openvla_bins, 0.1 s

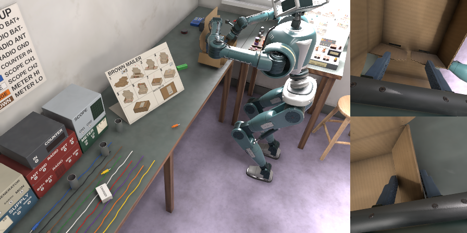R 354 -532 2074, -45 46 77, 46 -61 64, 46. L 251 -424 1893, 0 71 70, 89 32 -33, 72. Base. Camera 1083, 0 -72 -69

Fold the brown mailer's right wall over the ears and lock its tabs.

128 127 129 128 129 127 93 128 128 128 128 128 128 167 128 128 128
